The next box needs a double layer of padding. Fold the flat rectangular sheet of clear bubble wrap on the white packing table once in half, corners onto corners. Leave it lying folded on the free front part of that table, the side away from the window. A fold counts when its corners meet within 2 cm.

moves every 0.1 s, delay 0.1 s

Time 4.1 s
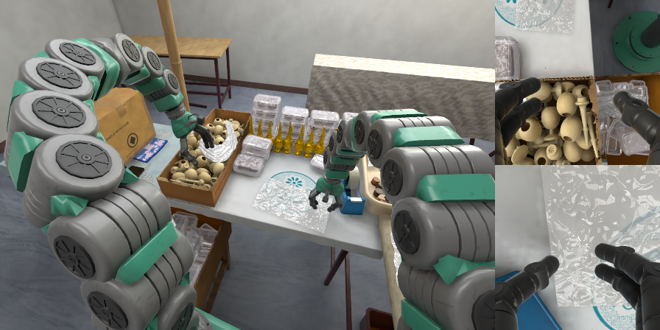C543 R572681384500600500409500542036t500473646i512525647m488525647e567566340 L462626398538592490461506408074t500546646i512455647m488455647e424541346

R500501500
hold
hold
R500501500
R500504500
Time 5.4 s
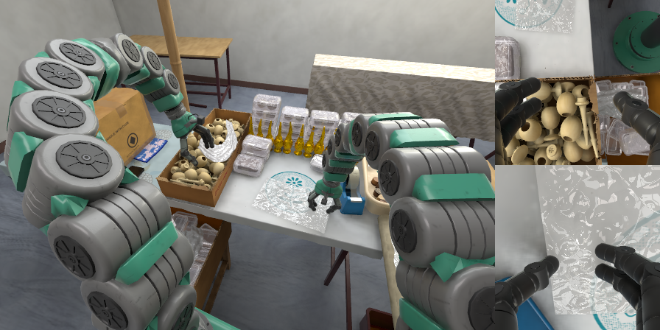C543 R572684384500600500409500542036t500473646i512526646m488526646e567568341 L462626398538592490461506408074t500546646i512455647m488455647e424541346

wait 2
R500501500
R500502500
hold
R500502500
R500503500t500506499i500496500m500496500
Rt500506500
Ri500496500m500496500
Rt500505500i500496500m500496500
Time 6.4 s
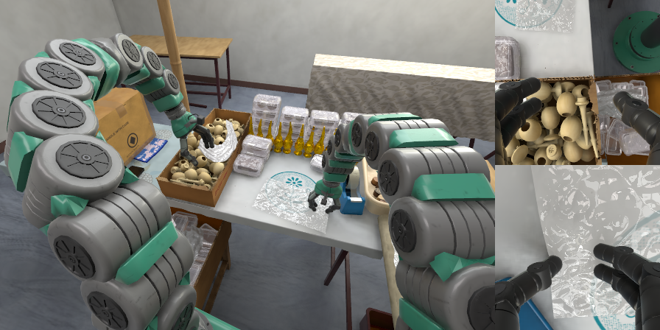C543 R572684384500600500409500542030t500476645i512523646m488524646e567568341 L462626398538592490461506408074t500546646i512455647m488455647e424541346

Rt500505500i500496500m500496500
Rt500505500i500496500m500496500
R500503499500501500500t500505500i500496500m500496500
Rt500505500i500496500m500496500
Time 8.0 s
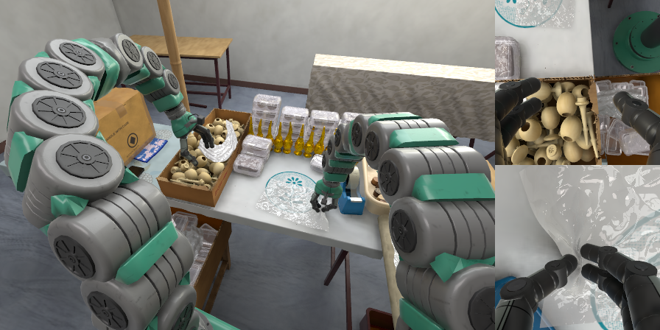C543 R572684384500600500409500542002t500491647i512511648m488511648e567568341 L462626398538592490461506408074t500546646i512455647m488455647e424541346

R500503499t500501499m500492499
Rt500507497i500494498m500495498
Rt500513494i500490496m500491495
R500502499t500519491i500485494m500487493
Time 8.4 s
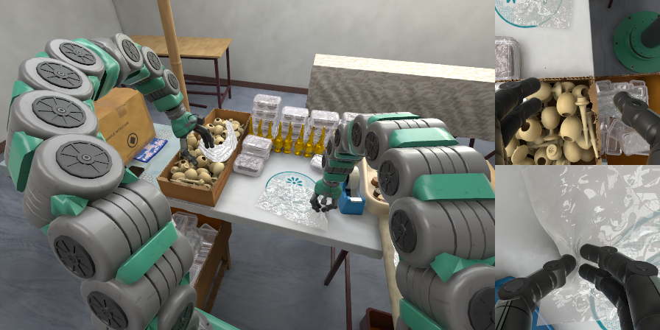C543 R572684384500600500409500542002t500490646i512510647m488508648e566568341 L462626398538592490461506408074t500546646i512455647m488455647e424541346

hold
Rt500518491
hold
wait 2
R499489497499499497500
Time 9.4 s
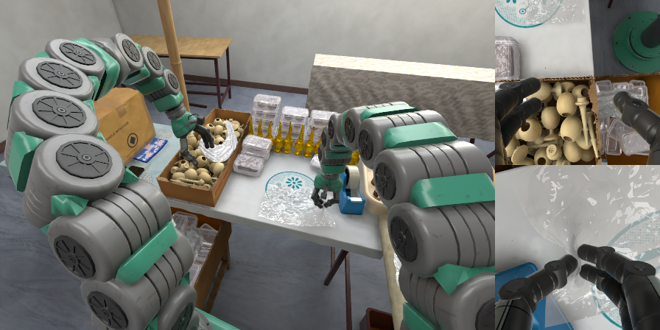C543 R572672382510599497409511539000t500492646i512508646m488509647e560562338 L462626398538592490461506408074t500546646i512455647m488455647e424541346

R495448504495497486500
R494449506494497486500
R492449509494496486500m500486494
R490450509495497486500
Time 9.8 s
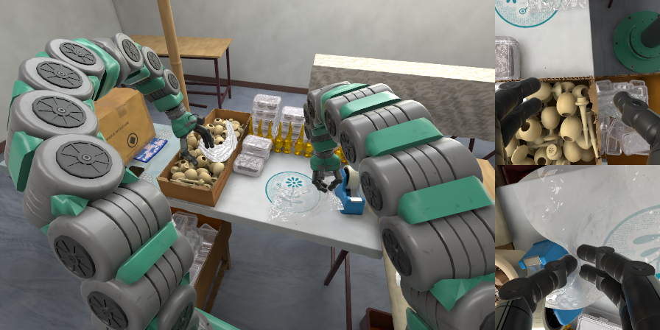C543 R570653383527596492411528535000t500491646i512508646m488508647e547553335 L462626398538592490461506408074t500546646i512455647m488455647e424541346

R489451509495498485500
R489451507495499486500
R487454505496499487500
R480465507497500490500e478506510
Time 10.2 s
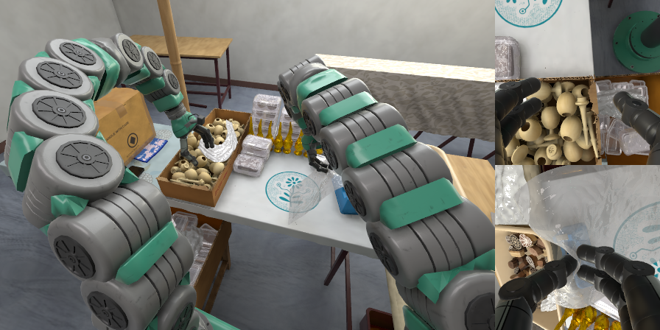C543 R566628386548586486418550528000t500491646i512507646m488506646e538552336 L462626398538592490461506408074t500546646i512455647m488455647e424541346

R471482509497500493500e472511514
R465506510e472519516
R461522512500500500500e474522514 L500500500
R461531511501500504500e476519512
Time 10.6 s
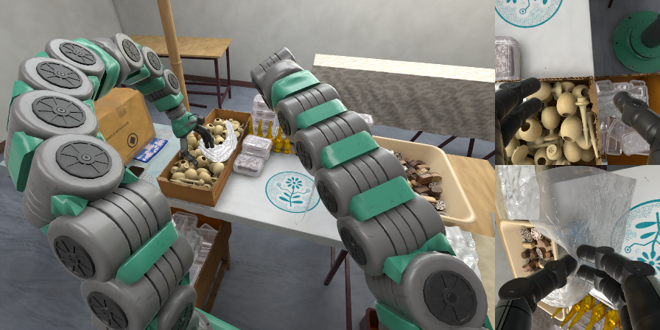C543 R555622390555582484422557526000t500491646i512507646m488506646e528556340 L462626398538592490461506408074t500546646i512455647m488455647e424541346

R461531511502500506500e478514509
R461530511503500509500e485511506
R462531511504500513500e493509504
R466531510505500516500e503502502
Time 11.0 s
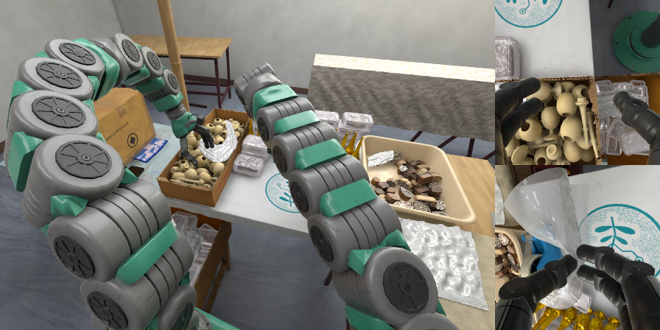C543 R536637395546588486417548528000t500491646i512507646m488506646e519564345 L462626398538592490461506408074t500546646i512455647m488455647e424541346

R472532508506500517500
R481532506506500518500
R488530503506500519500
R495527501506500520500
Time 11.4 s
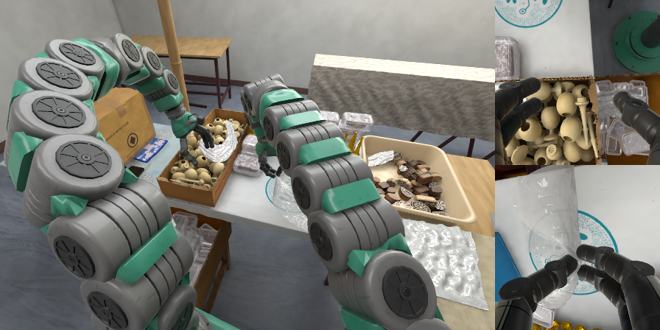C543 R526650398527596492409528531000t500492646i512507646m488507646e522565346 L462626398538592490461506408074t500546646i512455647m488455647e424541346

R498522501506500520500
R501517500506500519500
R503513499506500519500 L502500500
R506507499506500519500 L513503501
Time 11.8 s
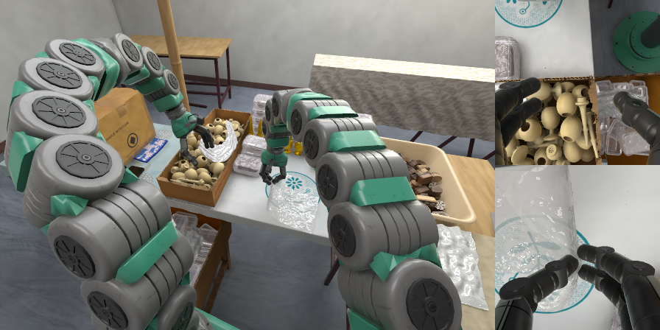C543 R524660399500600500405500532000t500492646i512508647m488507647e535562344 L462626398538592490461506408074t500546646i512455647m488455647e424541346

R507505499506500518500 L527507502
R509506498505500518500 L540511502
R510507497505500519500 L548513501
R514508496505500519500 L552516502
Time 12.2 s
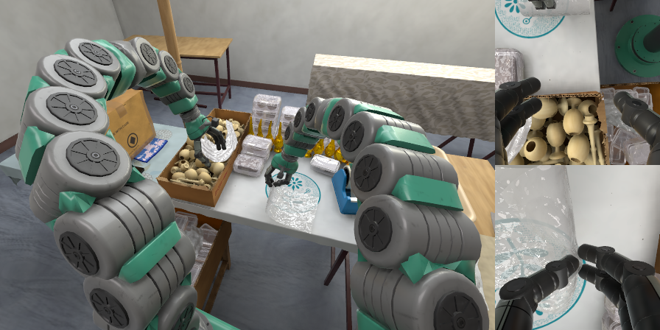C543 R525663398473596508409472531000t500493645i512508647m488508647e553562341 L472629399538592490461506408074t500546646i512455647m488455647e429542349

R518509494505500518500 L552518502
R526511493505500517500 L551520502
R533514491505500516500 L550521502
R539519489503500511500 L548524501
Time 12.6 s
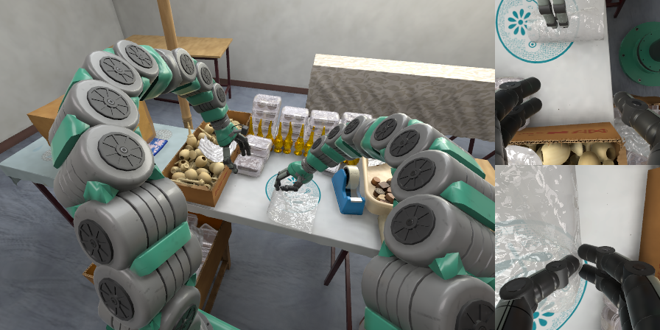C543 R535668396447583516421445527000t500493645i512509647m488508647e576569336 L497637400537592489461505408074t500546646i512455647m488455647e444544355

R541520488502500506500 L546528500
R537519489500500501500 L543533499
R531516492499500498500 L538534499
R522512495498500495500 L529532498
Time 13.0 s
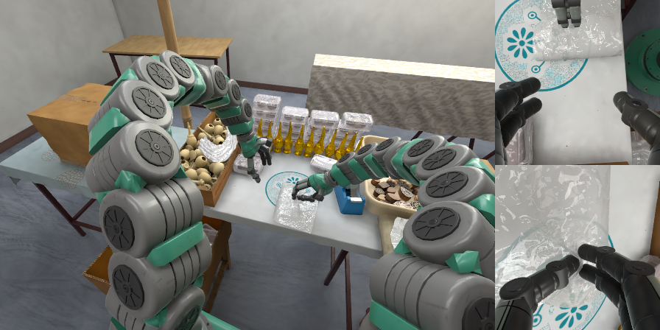C543 R549675391441578518426438526000t500493645i512509647m488508647e593579330 L514648400537592489461505408074t500546646i512455647m488455647e459550362

R515507496498500494500 L522530499
R507503498499500496500 L514526499
L508519499
L504510499
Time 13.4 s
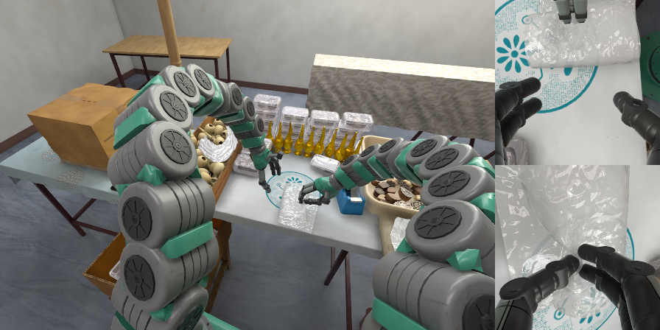C543 R556679389446582516422443527000t500493645i512509647m488508647e595579331 L524662399538592490461506408074t500546646i512455647m488455647e467557366

hold
hold
hold
R500497498498501494500
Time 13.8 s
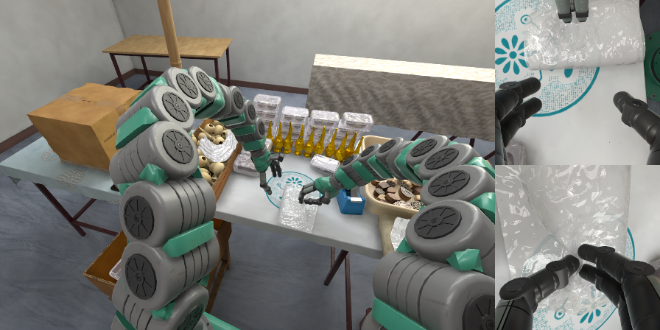C543 R556679389446582516422443527000t500493645i512509647m488508647e595579331 L525663399538592490461506408074t500546646i512455647m488455647e468559367

R501493496497502489500
R501492493496503487500
R503496493495504486500
R505499493495504485500
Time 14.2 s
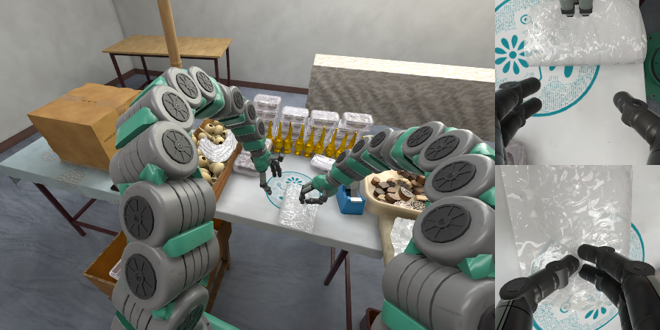C543 R557676388460590514415457532000t500493645i512508647m488508647e590572331 L525663399538592490461506408074t500546646i512455647m488455647e468559367

R505502491494503486500
R506504492495503487500
R506506494496503490500
R503504497498502494500
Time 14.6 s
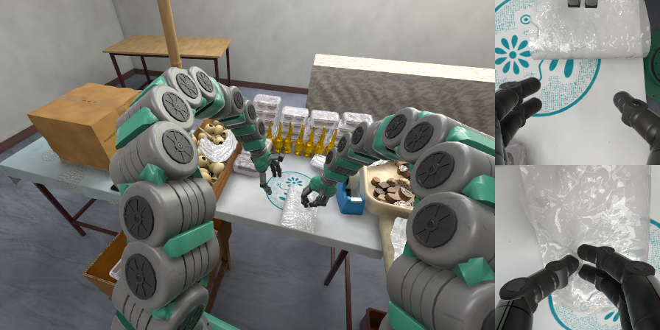C543 R559678384479597509411477539000t500493645i512508647m488508647e579564334 L525663399538592490461506408074t500546646i512455647m488455647e468559367

hold
R500500500
hold
R500501500 L501500499
R498504500 L509500495
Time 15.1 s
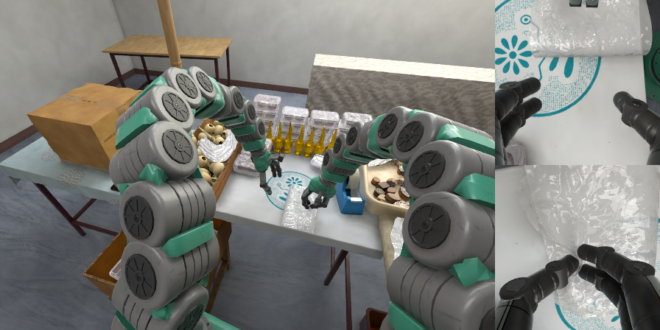C543 R560678383482598508411480540000t500493645i512508647m488508647e576564335 L525663399538592490461506408074t500546646i512455647m488455647e468559367

R497508500 L518501490500501500500
R497510501 L527502485500502500500
R498511501 L532504483
R499509500 L533507483500501500500
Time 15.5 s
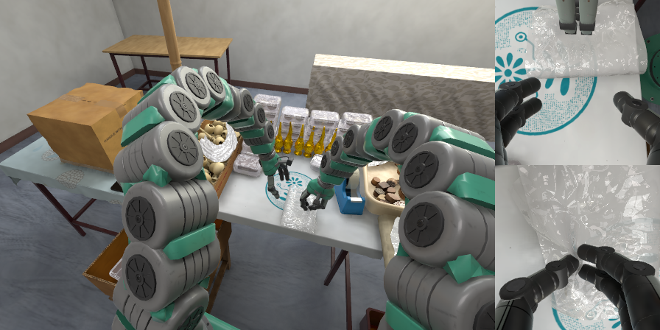C543 R559682384482598508410480540000t500493645i512508647m488508647e575566336 L533664393537592489459506409074t500546646i512455647m488455647e473558366

R499507499 L530510483500502500500
L522514487500503500500
R500503499 L514517492
L506512497500501499500
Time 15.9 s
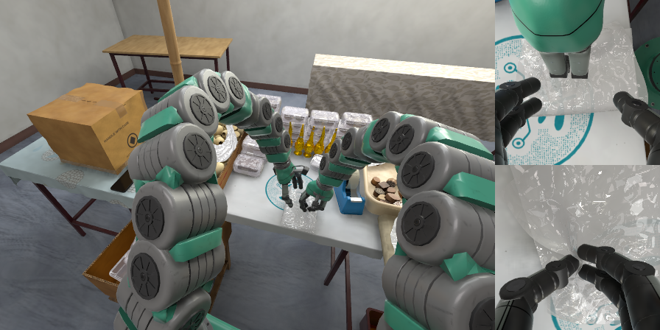C543 R559683384482598508410480540000t500493645i512508647m488508647e575567337 L544668388537592488457506410074t500546646i512455647m488455647e484560365

L502505499
hold
hold
R499500500499501501500 L500501500500499500500
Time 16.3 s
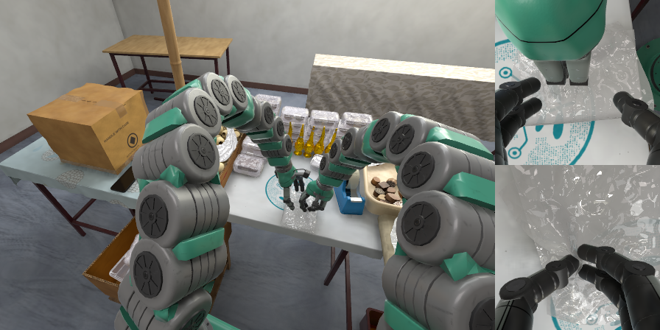C543 R559683384482598508410480540000t500493645i512508647m488508647e575567337 L546671387537592488456506411074t500546646i512455647m488455647e485562366

R498497500 L500502500500498501500
R496498501 L499502500500498501500
R495500502 L498503500500499500500
R496505501 L498505500
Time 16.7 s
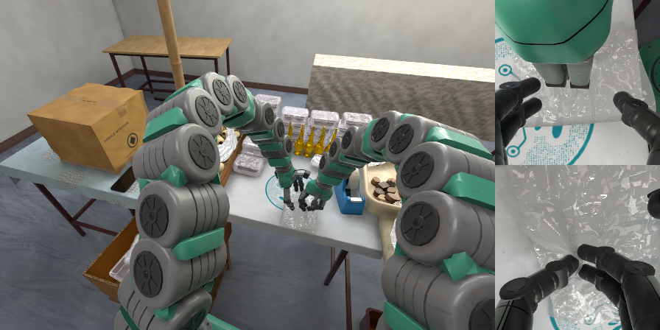C543 R558683384481598508411480541000t500493645i512508647m488508647e575567337 L545672387537592489458506409074t500546646i512455647m488455647e486562366

R498508500 L498508500
R499506500 L497513501
R499506500 L495518502
L495522502
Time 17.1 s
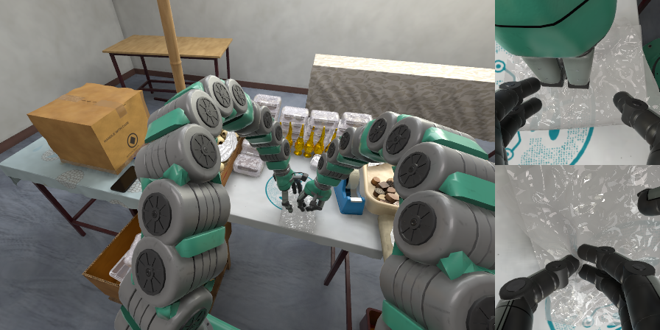C543 R557684384482598508411480541000t500493645i512508647m488508647e574568337 L544676387537592489458506410074t500546646i512455647m488455647e485565367

L497523502
L498516501
L499505500
L501490499
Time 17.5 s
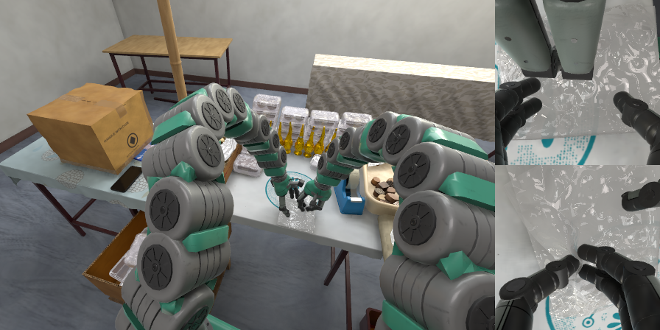C543 R557684384482598508411480541000t500493645i512508647m488508647e574568337 L543684388537592489458506409074t500546646i512455647m488455647e485571370

L501481497t500501500
L494485487
L487496478
L489510484
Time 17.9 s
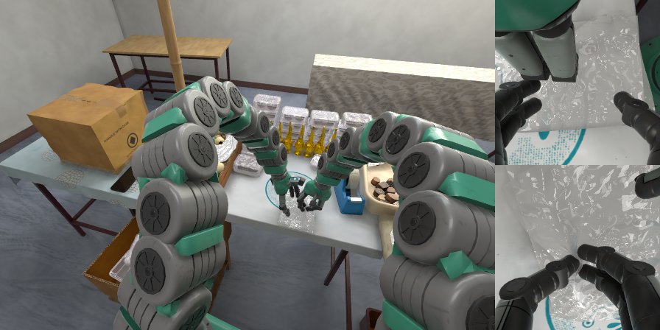C543 R557684384482598508411480541000t500493645i512508647m488508647e574568337 L541678384537592489458506409074t500546646i512455647m488455647e484566367

L494520494
L497516501
L499504501
L501490500e497494496
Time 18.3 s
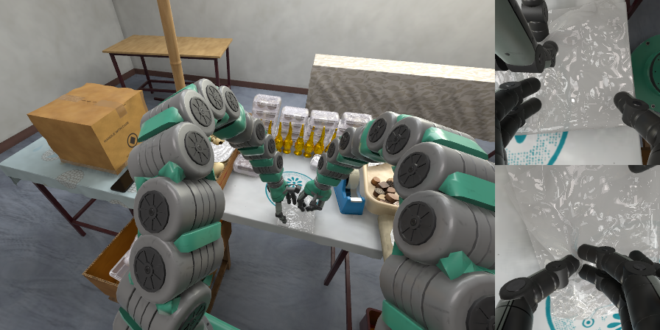C543 R557684384482598508411480541000t500493645i512508647m488508647e574568337 L539684381537592489458506409074t500546645i512455647m488455647e481569367

L503481502
L507482514
L510491527
L511500531
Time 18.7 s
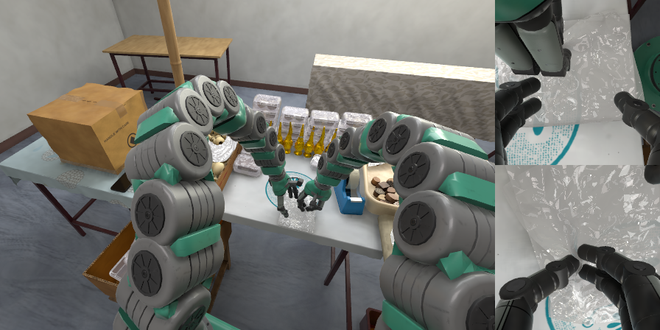C543 R557684384482598508411480541000t500493645i512508647m488508647e574568337 L540678384537592489458506409075t500547646i512455647m488455647e481566366

L510505532
L505514520
L501521508
L499516502
